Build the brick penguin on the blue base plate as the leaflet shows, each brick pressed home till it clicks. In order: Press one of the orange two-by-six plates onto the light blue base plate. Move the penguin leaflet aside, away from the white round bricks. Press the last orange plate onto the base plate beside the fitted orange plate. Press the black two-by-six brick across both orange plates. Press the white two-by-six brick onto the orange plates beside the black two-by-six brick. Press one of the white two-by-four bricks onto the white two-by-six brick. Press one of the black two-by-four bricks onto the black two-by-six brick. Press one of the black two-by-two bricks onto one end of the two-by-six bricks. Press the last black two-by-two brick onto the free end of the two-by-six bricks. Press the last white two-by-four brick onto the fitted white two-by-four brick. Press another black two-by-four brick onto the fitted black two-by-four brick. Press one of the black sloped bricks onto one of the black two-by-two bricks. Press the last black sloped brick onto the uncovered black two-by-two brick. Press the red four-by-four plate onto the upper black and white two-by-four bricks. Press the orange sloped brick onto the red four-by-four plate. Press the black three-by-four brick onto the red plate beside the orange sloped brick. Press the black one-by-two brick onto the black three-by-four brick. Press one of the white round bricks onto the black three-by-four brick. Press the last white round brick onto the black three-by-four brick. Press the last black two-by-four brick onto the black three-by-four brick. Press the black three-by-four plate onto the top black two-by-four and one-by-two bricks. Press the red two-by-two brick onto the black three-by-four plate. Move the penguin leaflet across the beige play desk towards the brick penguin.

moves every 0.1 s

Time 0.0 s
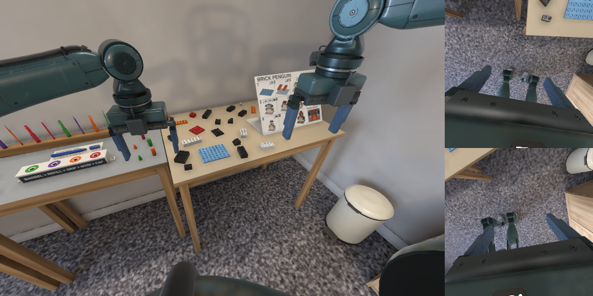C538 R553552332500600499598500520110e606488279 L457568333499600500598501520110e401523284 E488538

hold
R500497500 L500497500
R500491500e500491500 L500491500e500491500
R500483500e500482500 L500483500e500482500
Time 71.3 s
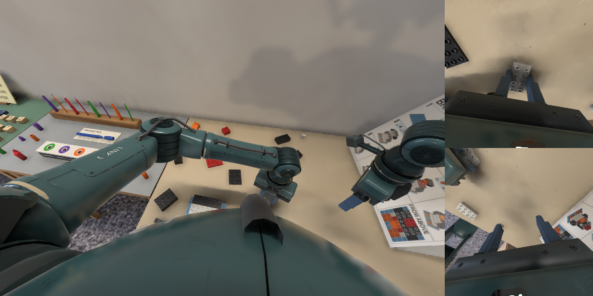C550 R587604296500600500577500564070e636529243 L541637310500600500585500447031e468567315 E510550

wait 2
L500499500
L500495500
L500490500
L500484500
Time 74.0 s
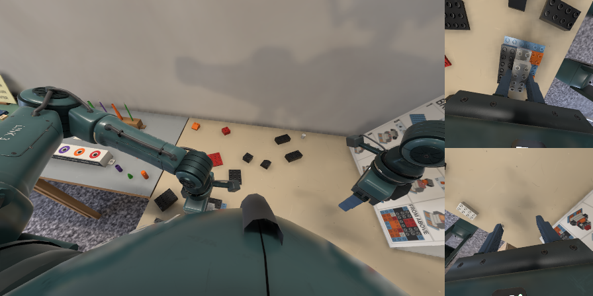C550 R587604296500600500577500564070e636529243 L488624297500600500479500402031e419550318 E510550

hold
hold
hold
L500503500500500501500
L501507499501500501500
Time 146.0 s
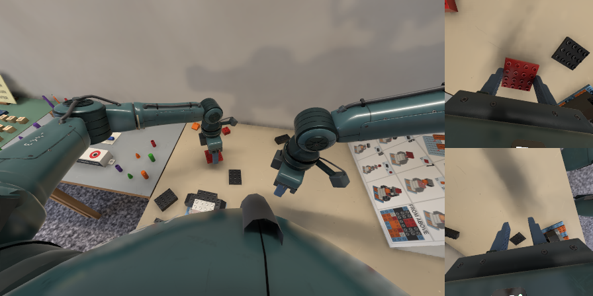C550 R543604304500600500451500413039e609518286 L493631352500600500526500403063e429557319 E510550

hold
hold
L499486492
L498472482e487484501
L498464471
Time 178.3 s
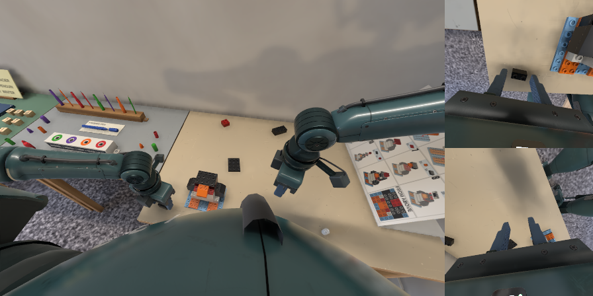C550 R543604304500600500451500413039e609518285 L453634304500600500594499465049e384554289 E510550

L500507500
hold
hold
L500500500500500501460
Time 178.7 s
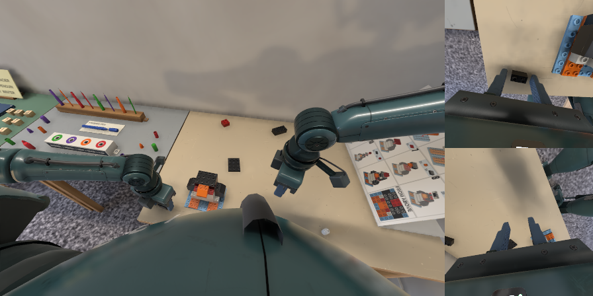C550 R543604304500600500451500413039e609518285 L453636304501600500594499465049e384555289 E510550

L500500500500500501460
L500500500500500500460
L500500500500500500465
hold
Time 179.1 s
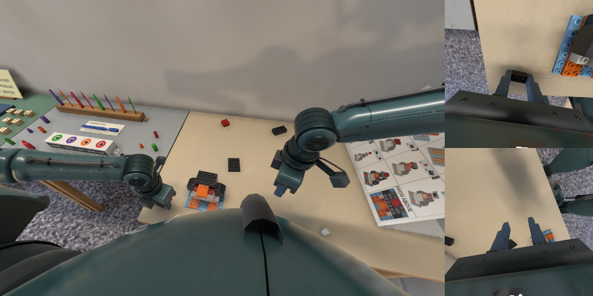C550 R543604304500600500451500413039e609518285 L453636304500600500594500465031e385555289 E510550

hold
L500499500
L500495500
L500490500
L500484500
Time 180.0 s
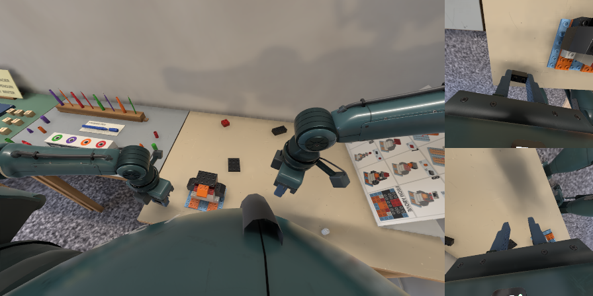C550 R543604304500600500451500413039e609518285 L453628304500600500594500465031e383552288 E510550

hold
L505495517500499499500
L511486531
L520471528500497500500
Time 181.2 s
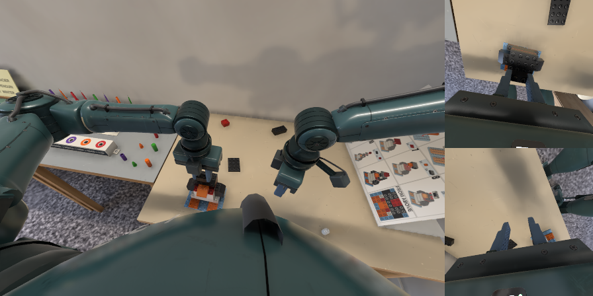C550 R542604304500600500451500413039e609518285 L488607313500600500597500477031e413551315 E510550

L504509500
L500504500
hold
hold
L500503501
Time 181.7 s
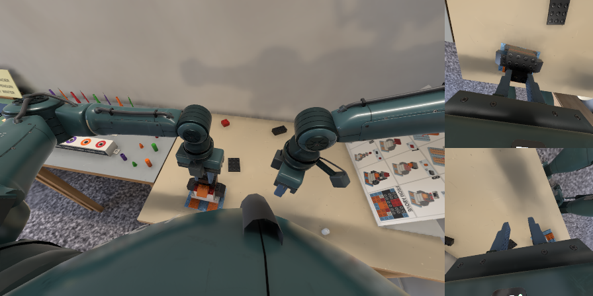C550 R543604304500600500451500413039e609518285 L488609313500600500597500477031e414553315 E510550

L499507501499500499500
L499507501
L499505500
L500503500
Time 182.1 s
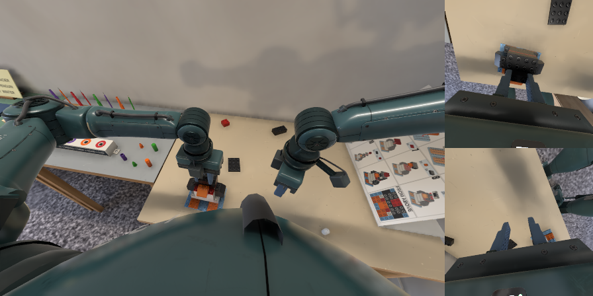C550 R543604304500600500451500413039e609518285 L488611313501600500597499477031e413554314 E510550

hold
hold
L500504500
L500508500501500501500
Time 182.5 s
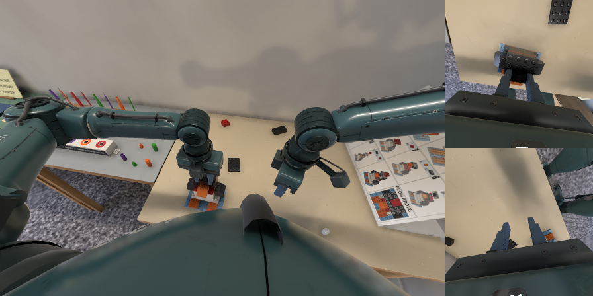C550 R543604304500600500451500413039e609518285 L488612314501600500597499477031e413554314 E510550

hold
hold
L500504500
L500503500
L500502500
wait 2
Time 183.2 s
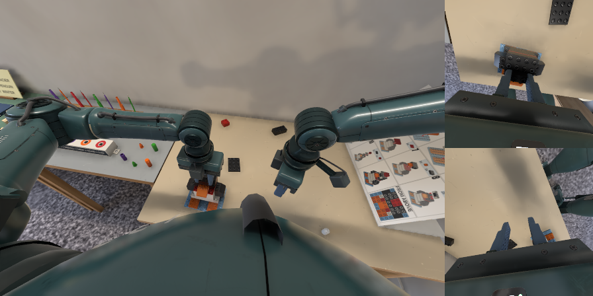C550 R543604304500600500451500413039e609518285 L488612313500600500597500477031e414554315 E510550

L500501500500500500510
L500500500500500500508
hold
hold
hold
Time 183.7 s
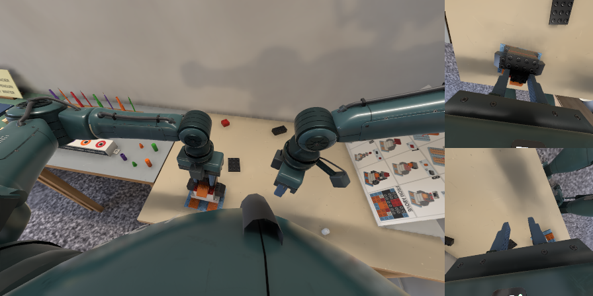C550 R543604304500600500451500413039e609518285 L488612313500600500597500477039e414555314 E510550

hold
hold
R514504491500509500494 L500489500
R528509483500519500500 L500478500e499487503
R537516479500530500500 L502478499e501486504
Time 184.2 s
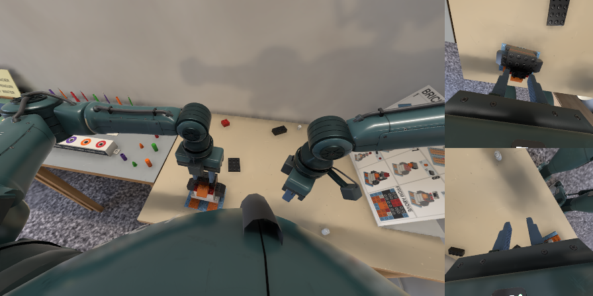C550 R550606300500600500436500423033e614519281 L488607313500600501597500477039e413552315 E510550

R540522478500536500500 L504485499500501500500
R543527476500534500500e537529456 L503493499
R545529475500526500500e538537446
R546531475500515500500e532534442
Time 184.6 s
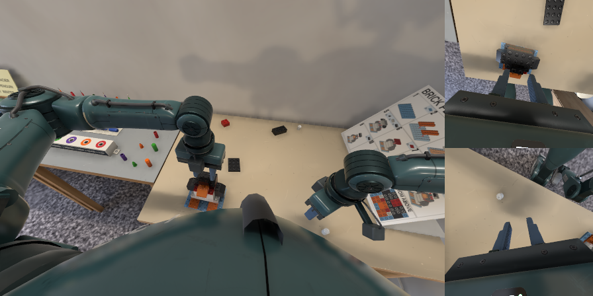C550 R566616291500600500411500455033e629531263 L489604313500600500597500476039e414550316 E510550

R543530477e522525444 L500500500
R534529481e513517458
R523525487e506513474
R512515494500500499500
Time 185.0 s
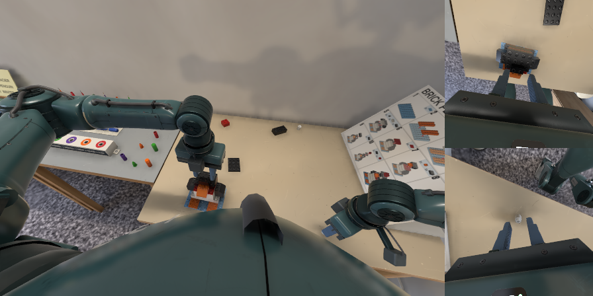C550 R580628283499600500409500459033e635539244 L489604313500600501597500476039e414550316 E510550

hold
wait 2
R500500500
R500501500
R499505501
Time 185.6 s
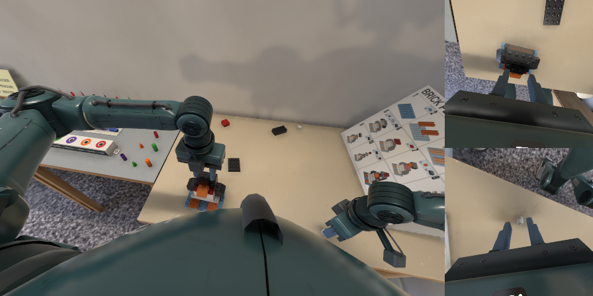C550 R582630282500600500409500459033e636539244 L489604313500600500597500476039e414550316 E510550

R498510501
R498513500
R499513500
R501510500
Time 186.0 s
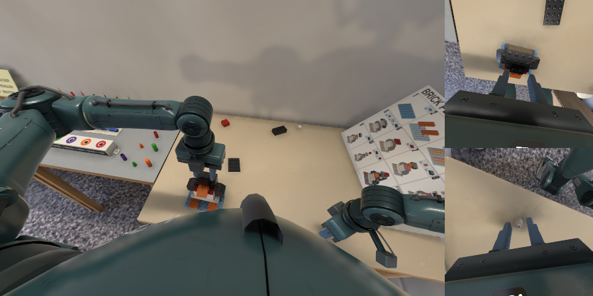C550 R581635282500600500409500459033e635541247 L489604313500600501597500476039e414550316 E510550

R500506500
hold
hold
R500500500500500500467
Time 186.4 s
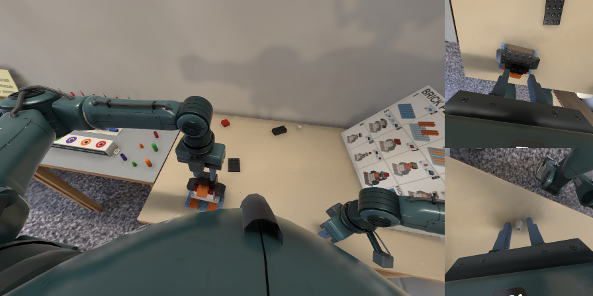C550 R581636282500600500409500459033e635542247 L489604313500600501597500476039e414550316 E510550

hold
hold
hold
hold
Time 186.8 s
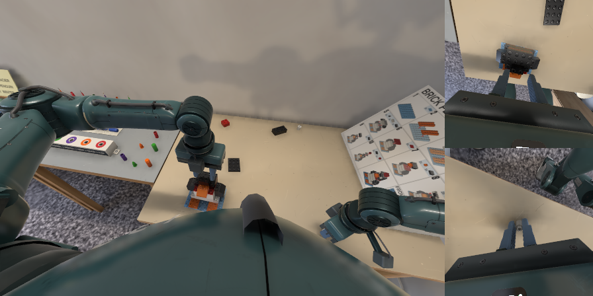C550 R581636282500600500409500459015e635542247 L489604313500600501597500476039e414550316 E510550

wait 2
R500495500
R500490500
R500483500
R500480500
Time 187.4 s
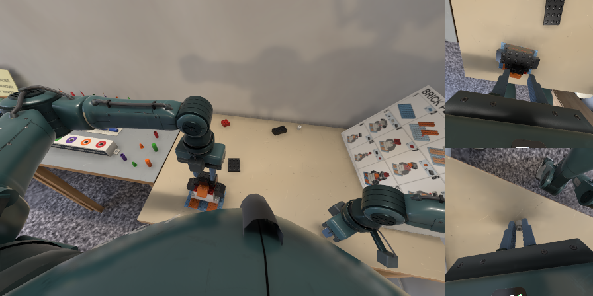C550 R581632282500600500409500459015e635540245 L489604313500600500597500476039e414550316 E510550

R500487500
R500496500
hold
hold
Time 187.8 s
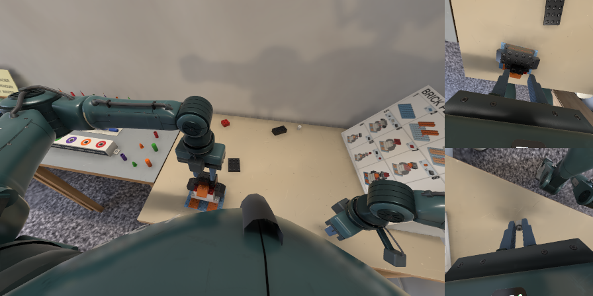C550 R581629282500600500409500459015e636539244 L489604313500600500597500476039e414550316 E510550

R500500500
hold
R495493503500498500500 L500492500
R487481509500493500500 L501479499
R478471517500487500500 L501466499501500499500
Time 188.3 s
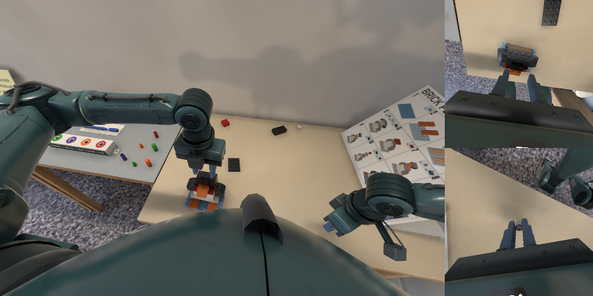C550 R578624285500600500412500453015e635538246 L489598313500600501597500476039e415548317 E510550

R470467523500481500500 L500458499
R465466527500477500500 L500459500
R464467529499477500500e480480546 L500467500
R467470526499481500500 L500478500
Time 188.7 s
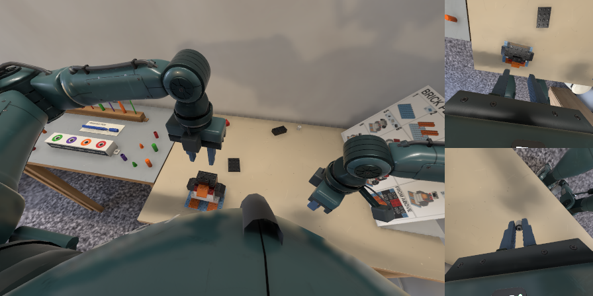C550 R563610297500600500431500428015e629533263 L489583313501600502597500476039e415541318 E510550

R473476522500488500500 L500490500
R483485514
R493493506500499501500
hold
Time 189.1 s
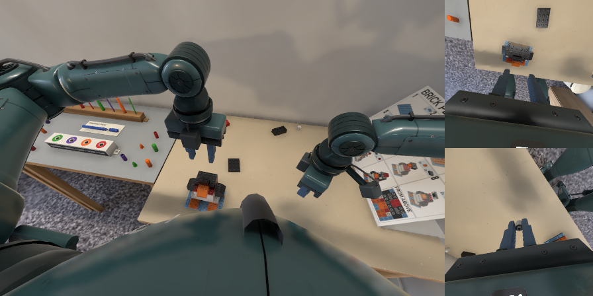C550 R557604301500600500436500423015e623529272 L489582313501600502597500476039e416539318 E510550

hold
hold
R500503500e500501500 L500503500e500502500
R500509500e499507500 L500509500e500508500
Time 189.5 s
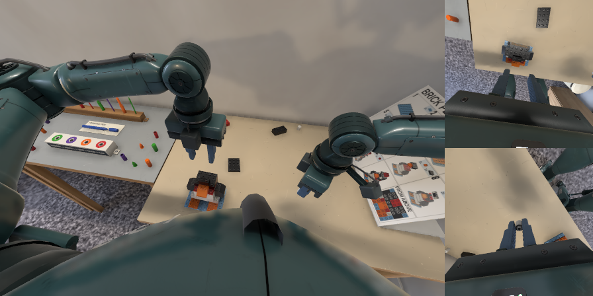C550 R557604301500600500436500423015e623528272 L489582313501600502597500476039e416539318 E510550

R500517500e500516500 L500517500e500516500
R500523500e500522501 L500523500e500522500
R500522500e500520501 L500522500e500520500
R500521500e499520501 L500520500e499519500
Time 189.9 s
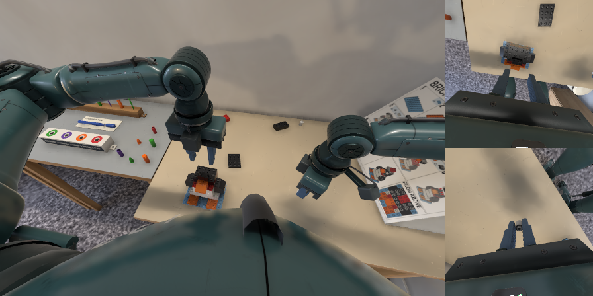C550 R557606301500600500436500423015e623529272 L489583313501600501597500476039e415540318 E510550

R500520500e500520500 L500520500e500519500
R500518500e500519500 L500519500e500519500
R500513500e500515499 L500514500e500516500
Re500509499 Le501509501
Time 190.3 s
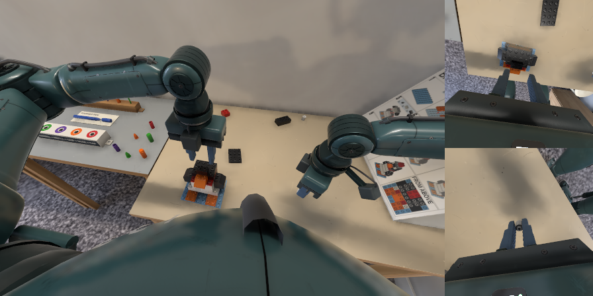C550 R557605301500600500436500423015e623528272 L489582313501600502597500476039e415539318 E510550

R500501500
L500499500
hold
hold
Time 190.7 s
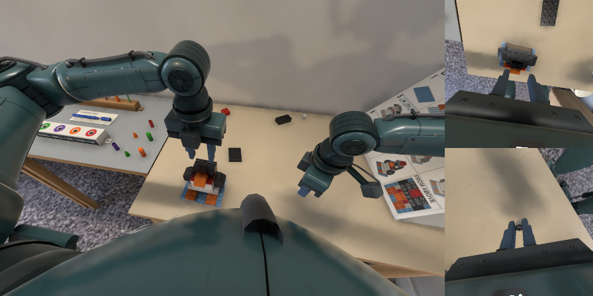C550 R557604301500600500436500423015e623528272 L489581313501600502597500476039e415539318 E510550

B502500500
B511500500
B527500500
B540500500
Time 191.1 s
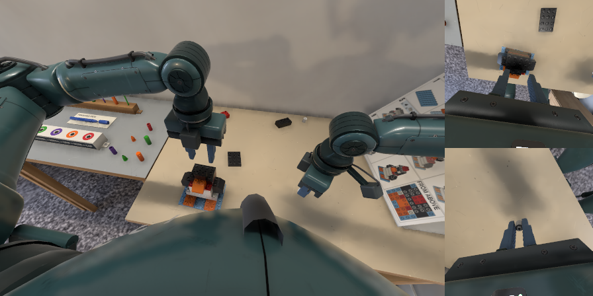C550 R557604302500600500436500423015e623528270 L489581313501600502597500476039e415539316 E510550

B544500500
B537500500
B521500500
L500499498500500500500
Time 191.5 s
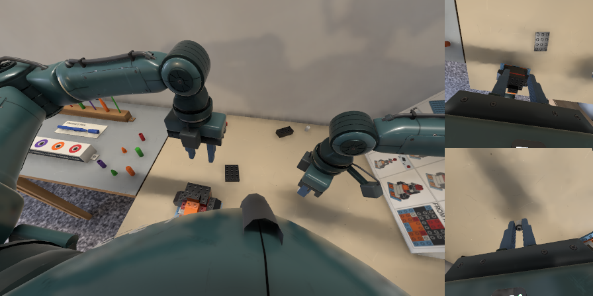C550 R557604301500600499436499423015e623528271 L489582313501600501597500476039e415539317 E510550

L500499498
hold
hold
hold
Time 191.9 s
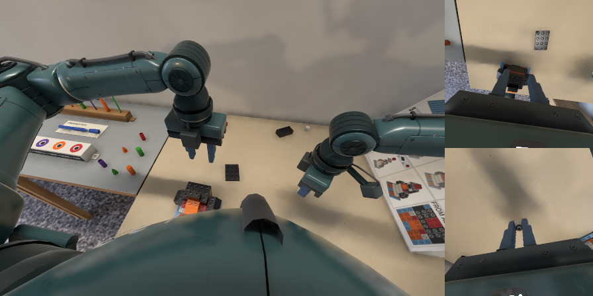C550 R557604301500600500436500423015e623528272 L489581313501600501597500476039e415539318 E510550

hold
R484491498500498500500 L496492513499491500500
R467482496500496500500 L491485528499480500500
R452479494500492500500 L488485538499470500500
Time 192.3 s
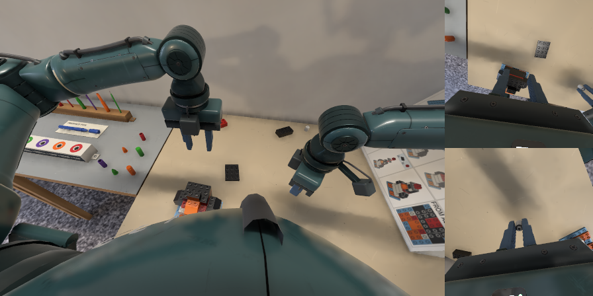C550 R551600301500600500438500421015e619526276 L487578318501600501599499490039e414537317 E510550

R444480493500488500500 L487489542500464500500
R441482492500486500500e452486539 L486490545500461500500
R440483492500484500500e446488536 L485491545499462500500
R439484492500484501500e443490531 L487492540499471500500
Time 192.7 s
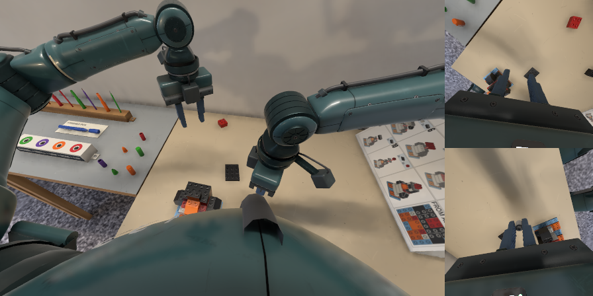C550 R523591297501600500458500409015e599521293 L481573339501600499587500549039e412535316 E510550

R440484492499485501500e443491525 L490494532500482500500
R441485492500487501500e442491519 L495497517501492500500
R442487492500489500500 L498499506
R452494493500492500500
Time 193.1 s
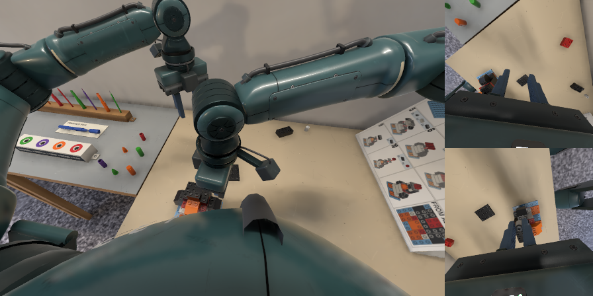C550 R498586294501600500475500403015e574517302 L479572346501600500581500558039e412534317 E510550

R465502495500496501500
R482506498
R495506500
R500504500
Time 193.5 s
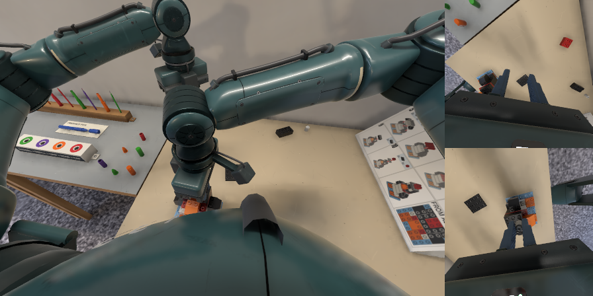C550 R492588293500600500477500403015e565519303 L479572346501600500582499558039e412534316 E510550

hold
hold
hold
R502508500500499500500
R503515499
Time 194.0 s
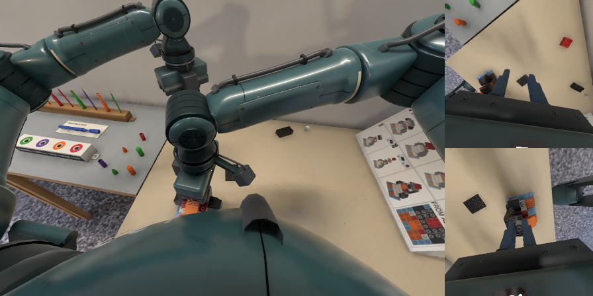C550 R492590292500600500478500403015e565520304 L479572346501600500582499558039e412534317 E510550

R501516500500499500500
R499512500500499500500
R498508500500499500500
R500505500
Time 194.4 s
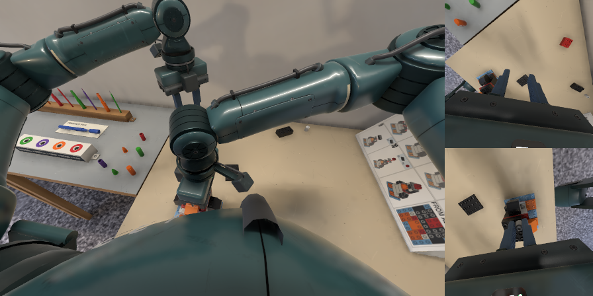C550 R492595292500600500479500402015e565523304 L479572346501600500582499558039e412534316 E510550

hold
R500501500
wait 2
R500504500
R500507500500501500500
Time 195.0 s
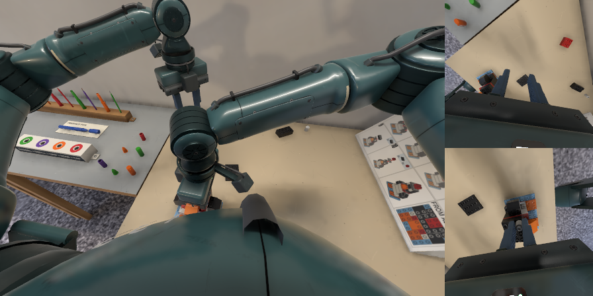C550 R492595292500600500479500402015e564524304 L479572346501600500582499558039e412534317 E510550

R500506500
hold
R500503500
hold
R500502501 L500500500
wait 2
R500501500500500500510
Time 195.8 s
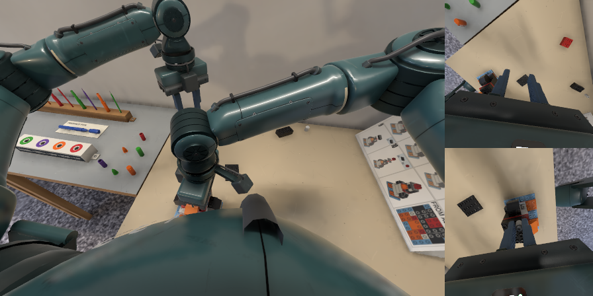C550 R492596292500600500478500402015e564524304 L479572346501600500582499558039e412534317 E510550

R500500500500500500508
hold
hold
hold
hold
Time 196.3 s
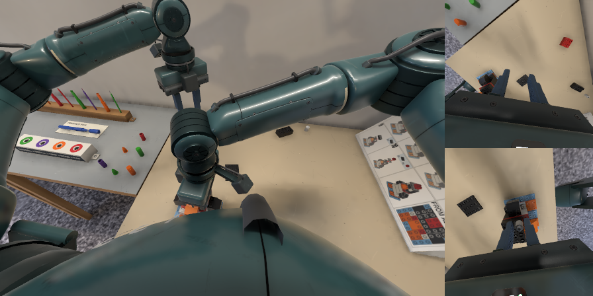C550 R492596292500600500478500402023e564524304 L479572346501600500582499558039e412534316 E510550

R500488500e500489498 L503496517500500500510
R502478502500501500500e504485497 L507494535
R513478511499506500500 L510497550500499500500
R525485520499514499510 L510503555500498500500
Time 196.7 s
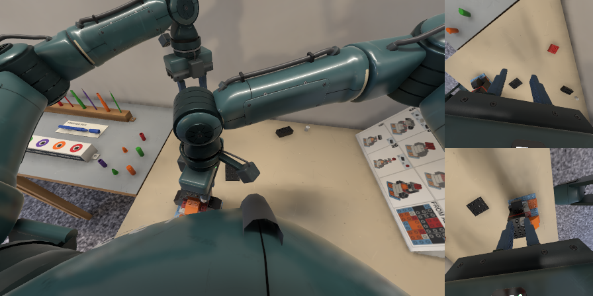C550 R496588295500600499472499404023e568520303 L482570361501600499581500559049e420533320 E510550

R535491529499526498500 L509505551
R538495534499537498500 L507505539
R538498533498542498500e533497491 L504503522
R536499530498543498500e528494490
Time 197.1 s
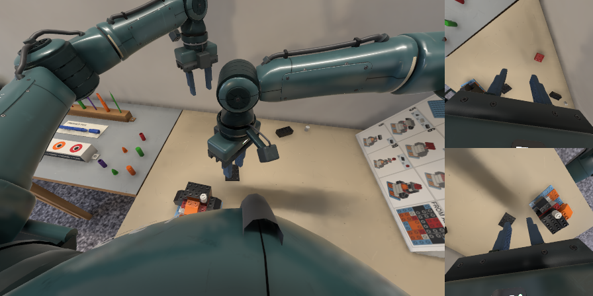C550 R511586309502600496427498432033e582518300 L484572375501600499581500559049e432532323 E510550

R532499528499543498500 L499500502
R529500526499543498500
R529500524498543499500
R528500523498543500500e516498492
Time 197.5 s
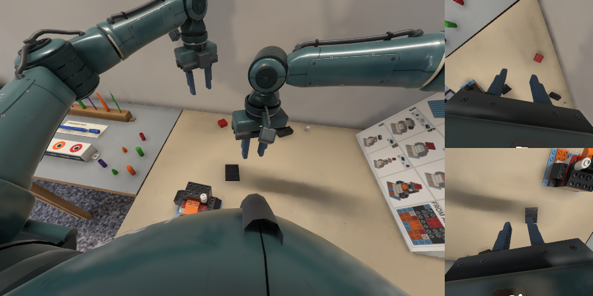C550 R522586318501600493402499481033e591518296 L484572375501600500581499559049e432532323 E510550

R526500523498543500500e515497492
R524499523498543500500e513499493
R524499522498542501500e513501493
R524499522498542501500e513500492
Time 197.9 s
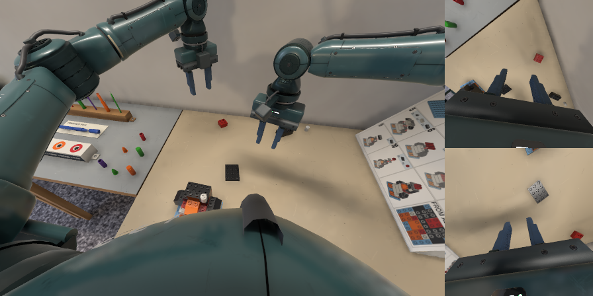C550 R534586329494599491413499550033e598517293 L484572375501600500581499559049e432532323 E510550

R524500522498543501500e512501493
R523500522498544502500e512499492
R523500522499543502500
R524500523499542502500
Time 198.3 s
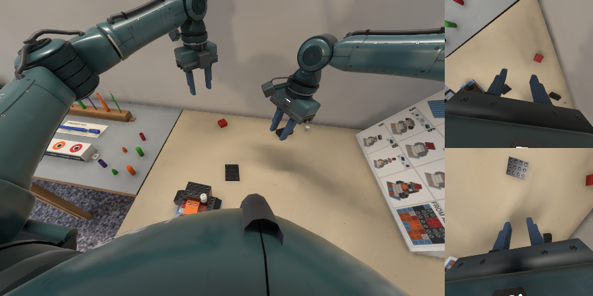C550 R544586339487599495460500592033e603517290 L484572375501600500581499559049e432532323 E510550

R523500523499543503500
R523500523499543503500e509499493
R525500524500543503500e507495493
R526500524501543502500
